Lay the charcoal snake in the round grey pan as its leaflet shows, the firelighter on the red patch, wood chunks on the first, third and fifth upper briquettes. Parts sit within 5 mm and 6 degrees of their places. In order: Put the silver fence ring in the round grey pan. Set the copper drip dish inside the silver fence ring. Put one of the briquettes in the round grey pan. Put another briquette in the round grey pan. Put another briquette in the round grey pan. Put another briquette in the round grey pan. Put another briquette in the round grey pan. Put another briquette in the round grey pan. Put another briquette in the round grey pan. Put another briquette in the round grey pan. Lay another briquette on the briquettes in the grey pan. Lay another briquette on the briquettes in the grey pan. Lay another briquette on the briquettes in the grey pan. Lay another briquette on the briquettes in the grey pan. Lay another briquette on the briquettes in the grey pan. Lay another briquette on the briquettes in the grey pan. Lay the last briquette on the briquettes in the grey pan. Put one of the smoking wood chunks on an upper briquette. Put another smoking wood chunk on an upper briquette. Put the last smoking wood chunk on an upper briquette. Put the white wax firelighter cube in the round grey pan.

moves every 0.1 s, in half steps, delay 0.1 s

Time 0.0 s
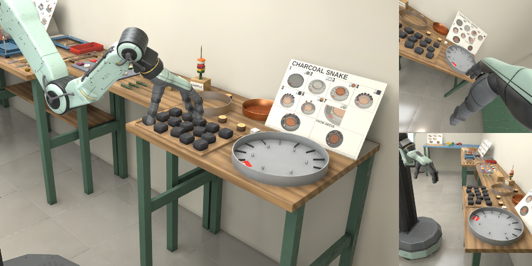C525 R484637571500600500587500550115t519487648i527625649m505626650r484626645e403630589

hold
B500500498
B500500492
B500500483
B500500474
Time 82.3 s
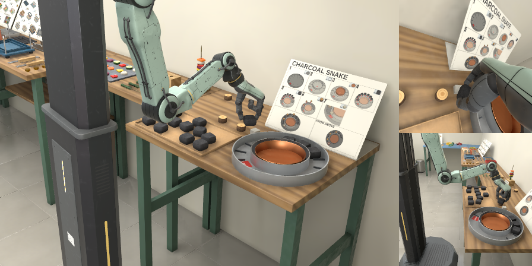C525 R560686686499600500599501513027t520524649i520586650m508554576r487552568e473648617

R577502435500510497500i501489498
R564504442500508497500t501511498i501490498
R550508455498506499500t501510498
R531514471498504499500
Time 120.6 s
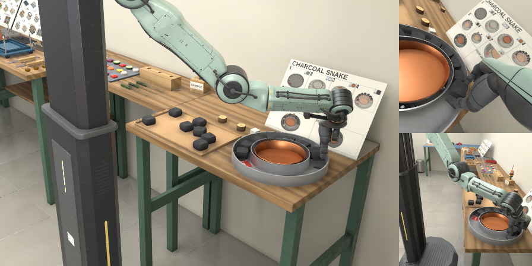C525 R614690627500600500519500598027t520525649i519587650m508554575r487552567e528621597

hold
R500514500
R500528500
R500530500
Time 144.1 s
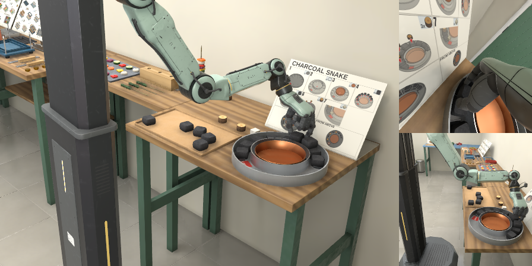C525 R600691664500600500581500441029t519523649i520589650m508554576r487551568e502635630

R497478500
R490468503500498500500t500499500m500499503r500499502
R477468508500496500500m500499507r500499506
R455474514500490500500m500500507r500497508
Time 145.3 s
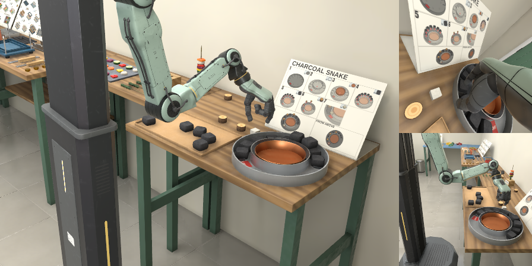C525 R557683677501600500599499483030t519522649i520590650m508553589r487548580e471649616

R404502530500462503500
R403502531500462503500
R403502531500462503500
R402502530500462503500
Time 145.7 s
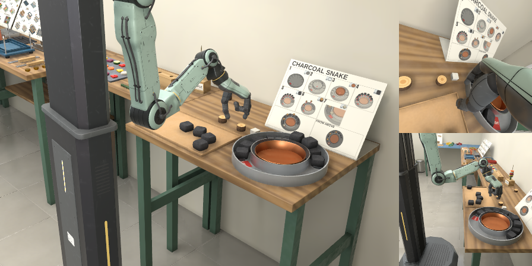C525 R538683683501600500600499508030t519522649i520590650m508553589r487548580e463651609

R399502531500462503500
R398502532502462501500
R398502532502462501500
R398502532500466503500
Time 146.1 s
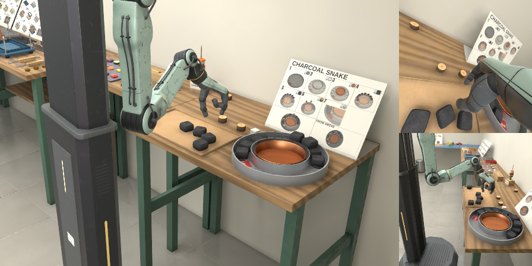C525 R516683690501600500593499536030t519522649i520590650m508553589r487548580e456652600

R399506531500470503500
R411514527500474503500
R428520524500482503500
R448524517500488503500
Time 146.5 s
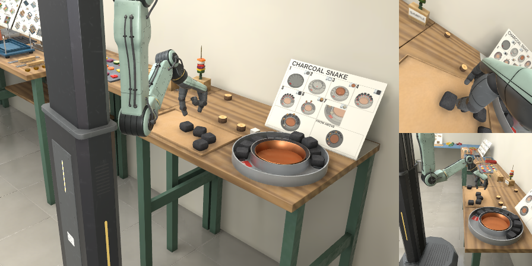C525 R496685696501600500584499555030t519522649i520590650m508553589r487548580e454652595

R471526509
R490520503
R497510500500498500500
R500502500
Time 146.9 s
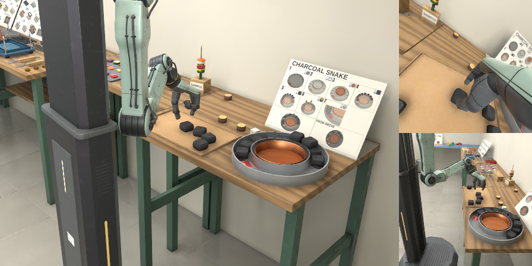C525 R490689698501600500581499558030t519522649i520590650m508553589r487548580e455651593

hold
hold
R499516502500502503500t500497500i500503500
R498532503
R499536502i500502500
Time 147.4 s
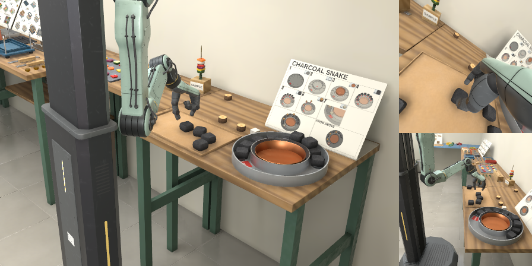C525 R490692698500600500582500558032t519521649i520591650m508553589r487548580e454651593

R500532500
R500526500
R500518500
hold
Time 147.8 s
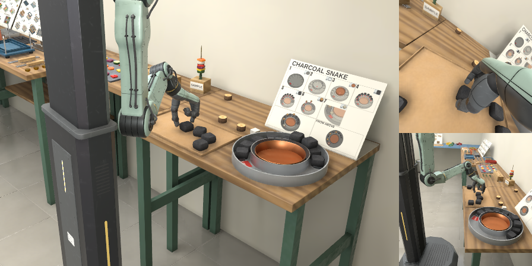C525 R490698698499600500582500558034t519520649i520593650m508553589r487548580e454651593

R500502500
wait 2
Rt500503500i500498500
Rt500506500i500495500
Ri500495500
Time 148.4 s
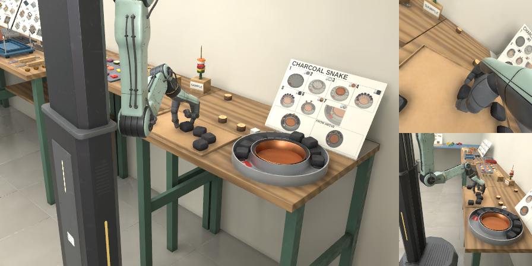C525 R490699698500600500582500558032t519521649i520592650m508553589r487548580e454651592

Rt500505500i500495500
Rt500505499i500495499
Rt501515497i502485497m500500497r500500497
R501498498t502525494i503475494m500499496r500500496
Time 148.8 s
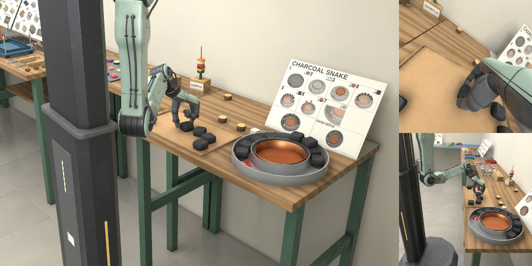C525 R490699698500600500582500558027t519525649i519588650m508553589r487548579e454651592

R501484498t502525494i504475494
R504466498t502525494m500500496r500500497
R512448497500502500500t502523495i504478495m500500496r500500497
R525438493500504500500t501521495i502480495m500500496r500500497
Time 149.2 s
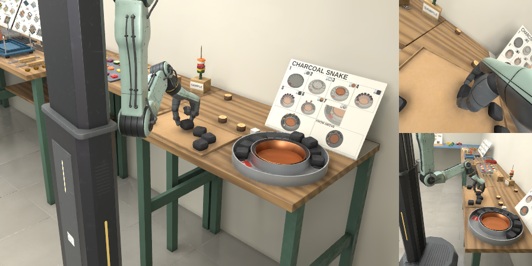C525 R490695698500600500582500558025t519526649i520586650m508552585r487548575e454651593

R543440489500506500500t502520496i502481496m500500496r500501497
R561448485500510500500t502518496i502483496m500500496r500501497
R577462479500516500500i502484497m500500496r500501497
R588476474498520499500t501516497i501485497m500501497r500501497
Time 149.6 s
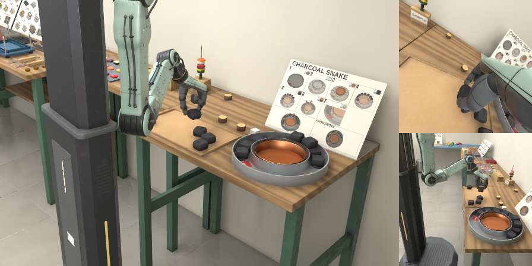C525 R501681695499600501585500552025t520525649i520586650m508552579r487549571e455652597

R594488472498524499500m500501498
R600496471498526499500t501515497i502486497m500502498r500501498
R602500472498528499500t501514497r500502499
R600502471498528499500i502487498
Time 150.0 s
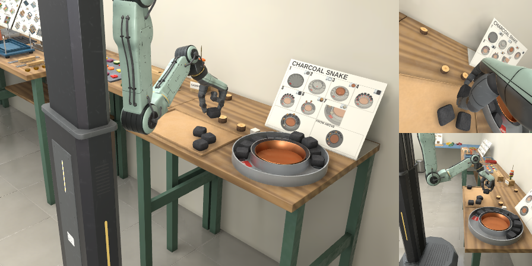C525 R523679688499600501593501536026t520525649i519587650m508554576r487551568e458651603

R600502471500528497500
R602502472500530497500t501515497
R600500471498530499500
R600500471498528499500
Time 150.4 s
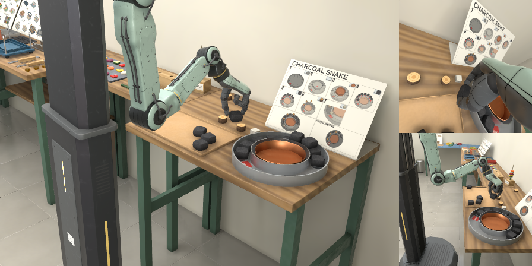C525 R542679683499600501599501517026t520526649i520587650m508554575r487552568e464651609

R602502472500526497500
R600502471500526497500
R596502473500524497500
R590502474498520499500t501513497
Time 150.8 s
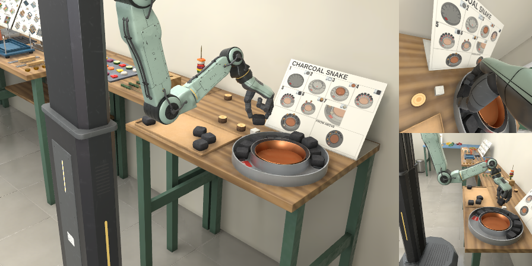C525 R567679675498600501600502494026t520526649i520587650m508554575r487552568e478647618

R577508479498516499500
R561514485500512497500
R537516490
R518516496500502497500t501516497i502484497
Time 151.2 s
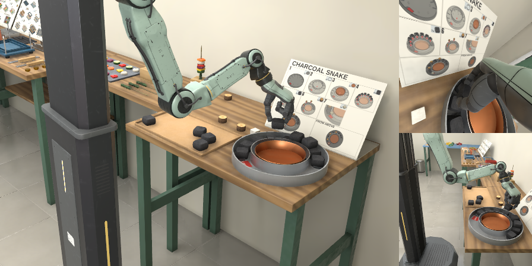C525 R582681671498600501599502484026t520526648i520587650m508554575r487552568e485644621

R506512499500502497500
hold
hold
hold
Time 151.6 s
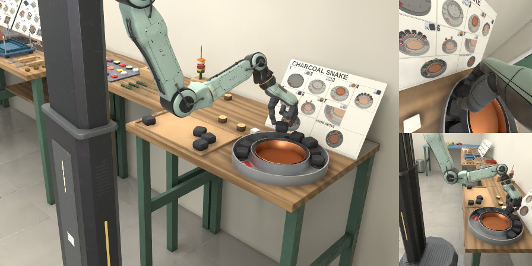C525 R584683671499600501599501483026t520526648i520587650m508554575r487552568e486644621

R502512501498500499500
R502526501
R500530500498502499500
R500526500
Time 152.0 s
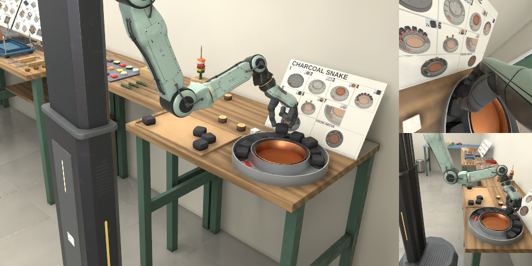C525 R585686671500600500599500483026t520526648i520587650m508554575r487552568e486644621

R500520500t501515497i502485497
R500514500
R498508499
hold
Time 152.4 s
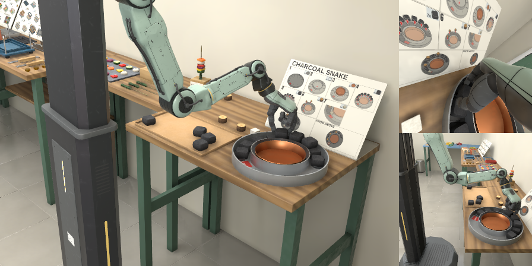C525 R585691671500600499598500482026t520526648i519587650m508554575r487552568e486644621

R500500500
hold
Rt500511498i501489498
Rt500504500i500496500
Rt500499500i500501500
hold
Rt500499500i500501500
hold
R500498500t500499500i500501500
R500484500
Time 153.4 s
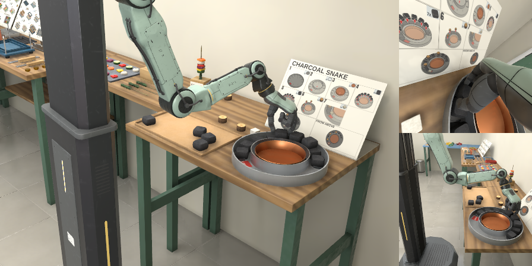C525 R585691671500600500598500482030t519523649i519589650m508554575r487552568e485644621

R496470502
R483466503m500499504r500498503
R468470507m500498508r500497507
R445480512500502500500m500498509r500497508
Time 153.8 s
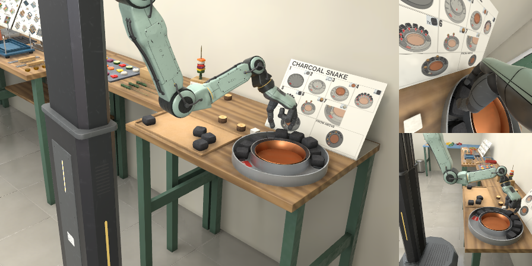C525 R583686671500600500598499482030t519523648i519590650m508554576r487552568e485645621

R422486515500504500500m500499509r500499507
R407494519499506502500r500499505
R400498522499506502500m500500504
R396500521499508502500r500500502
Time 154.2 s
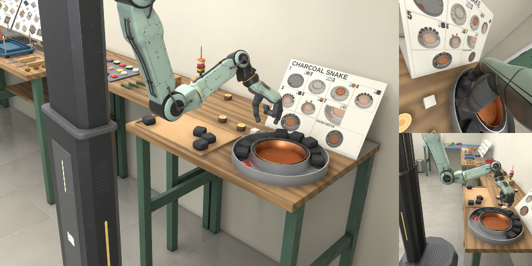C525 R567683674501600500598499479029t519523648i519590650m508552587r487549578e476647618

R395502523500508503500
R395502523500508503500
R396502521499506502500
R398500522499506502500
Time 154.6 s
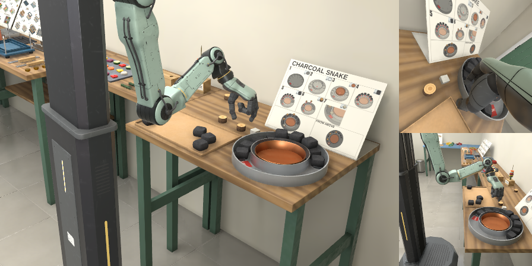C525 R541683680501600500596499473029t519523648i519590650m508552589r487549579e465650614

R395502523500508503500
R398506522500506503500
R406510521500506503500
R421516517
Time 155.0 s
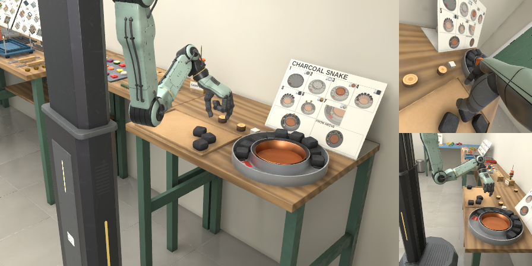C525 R518683684502600500595498468029t519523648i519590650m508552589r487549579e460651612

R439522513
R464524509498502503500
R485524504
R496514502
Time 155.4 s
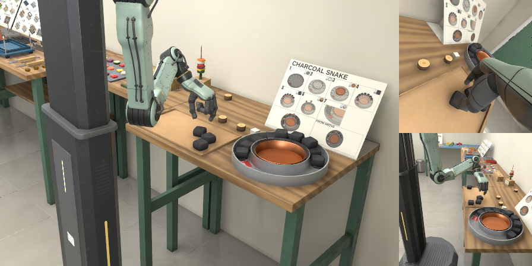C525 R507687687501600499594499467029t519523648i519590650m508552589r487549579e458651611

R497504500502500501500
hold
R500500500
R500502500t500498500i500501500
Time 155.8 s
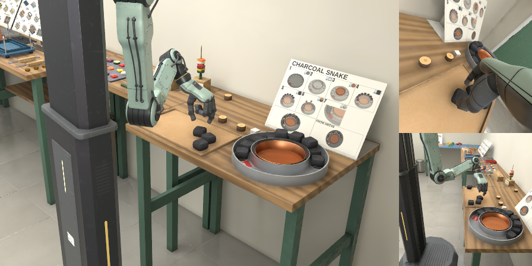C525 R507689687500600500594500466029t519523648i519590650m508552589r487549579e458651611

R502516501t500497500i500503500
R500532500
R500536500
R500534500
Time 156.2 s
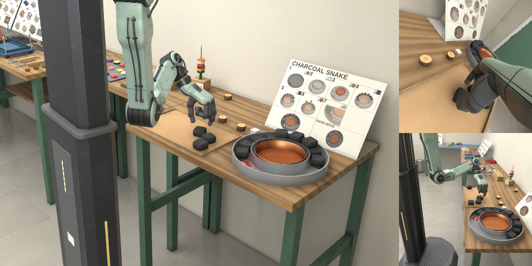C525 R507693687500600500594500466033t519520648i519592650m508552589r487549579e458651611

R500526500
R500518500
hold
R500502500
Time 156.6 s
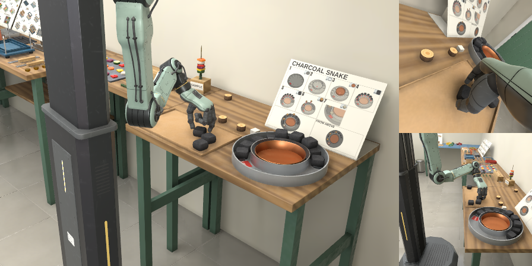C525 R507699687500600500594500466033t519520648i519593650m508552589r487549579e458651610

hold
hold
Rt500504500i500496500
Rt500505500i500494500
Rt500505500i500494500
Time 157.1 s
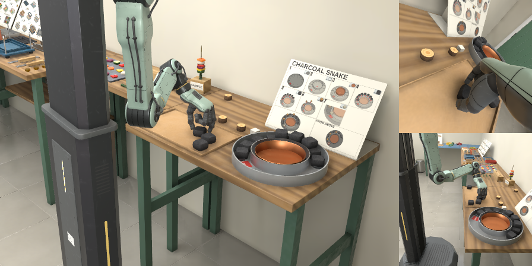C525 R507699687500600500594500466031t519522648i519591650m508552589r487549579e458651610

Rt500504500i500495500
Ri501494499
Rt501514498i502484497m500500497r500500497
Rt502524495i504476494m500500496r500500496
Rt502524494
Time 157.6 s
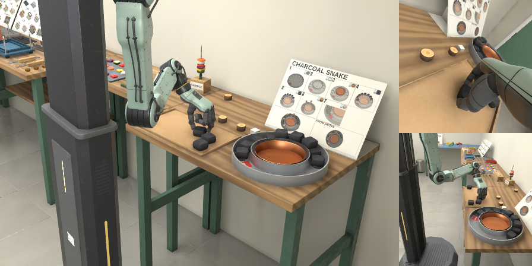C525 R507699687500600500594500466026t519524649i520587650m508552588r487549579e458651610

R500492500t502523495i503478495m500500496r500500497
R501476498t501520496i502480496m500500496r500500497
R510458497t501518496i502482496m500500496r500500497
R519442494500498500500t501516497i502484497m500500496r500501497
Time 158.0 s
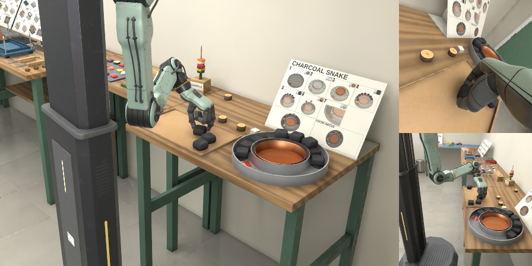C525 R507697687500600500594500466025t519525649i520586650m508552583r487549574e458651610

R534436490499492502500t501513497i502487497m500500496r500501497
R551442485499486502500t501511498i501488498m500500496r500501497
R570454482500482500500t501510498i501490498m500501497r500501497
R586470476501476498500
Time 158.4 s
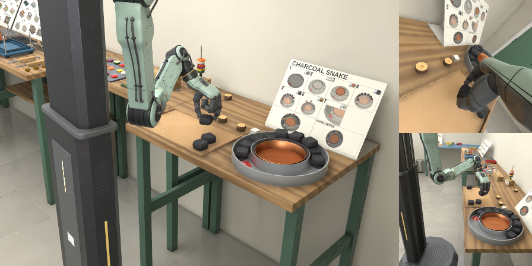C525 R516682684499600500597501474026t519524649i519586650m508552577r487550570e460651610

R594484472500470497500t501511498i501489498m500502499r500501498
R598492470500466497500t501513498r500501499
R600498471501466498500t501514498i502487498
R599500473501466498500
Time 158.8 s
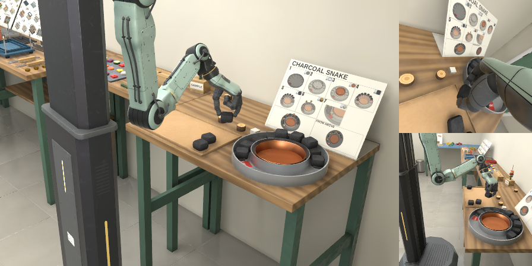C525 R535679679499600500600501494027t519524649i519586650m508554576r487551568e462651608

R596502473500468497500
R593502474500472497500t501512498i501488498
R584506477501476498500t501511498i501489498
R568512480501482498500t501510498i501490498
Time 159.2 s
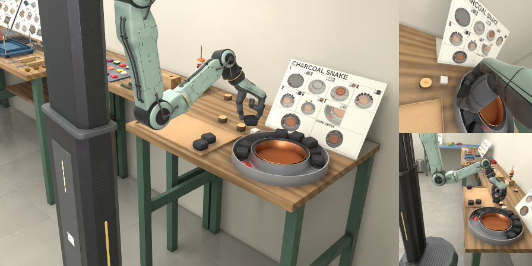C525 R556679673499600499598501518027t519525649i519586650m508554576r487551568e468650609

R548514488502490497500t501509498i501491498
R526518494502494497500t501509499
R511514498t501511498i501490498
Rt501516497i502485497
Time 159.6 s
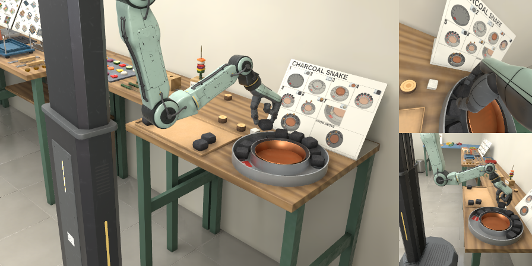C525 R568682670499600500596500528027t520524649i519586650m508554576r487551568e472649610

R500502500t501517497i502484497
Rt501517497
R500500500
R499506502t501516497i502485497
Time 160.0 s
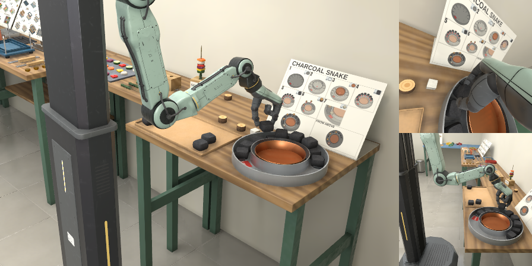C525 R568683670500600500596500528026t520525649i519586650m508554576r487551568e472650610

R499520502498502499500
R497530500t501514497i502486497
R498530499
R500526500t501514498
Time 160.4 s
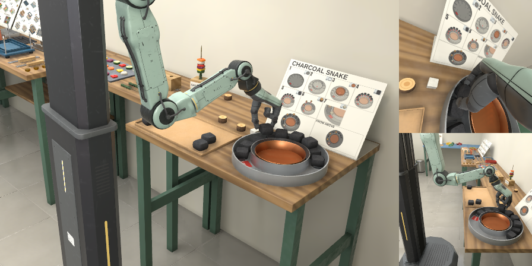C525 R568688670500600500596500527027t520525649i519586650m508554576r487551568e471650609

R500520500
R500512500t501516497i502485497
hold
Rt501515497i502486497
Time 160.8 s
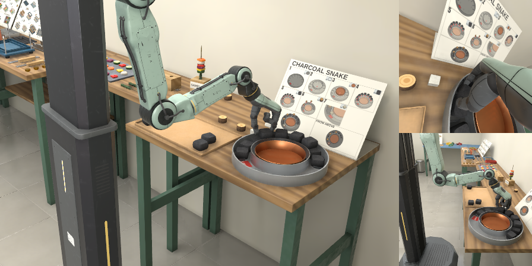C525 R568691670500600500596500527027t520524649i519586650m508554576r487551568e470650609

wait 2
Rt501507499i501493499
Rt500501500i500499500
Rt500499500i500501500
hold
Rt500499500i500501500
